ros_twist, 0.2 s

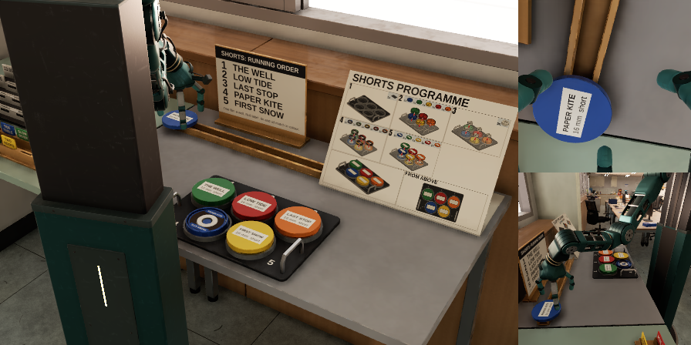R 592 136 69, -1 -1 -100, -82 57 0, 116, tips 0 -66 152, 58 33 152, -58 33 152. Base. Camera -1024 -560 954, 81 24 -53, 26 -96 -2

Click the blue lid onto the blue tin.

twist: {linear: {x: 0.131, y: 0.084, z: -0.038}, angular: {x: -0.01, y: 0.00, z: 0.37}}
gripper: {position: 0.117}
thumb: {thumb_x: 0.000, thumb_y: 0.000, thumb_z: 0.000}
index: {index_x: 0.000, index_y: 0.000, index_z: 0.000}
middle: {middle_x: 0.000, middle_y: 0.000, middle_z: 0.000}
cmd_vel: {linear: {x: 0.000, y: 0.000}, angular: {z: 0.00}}
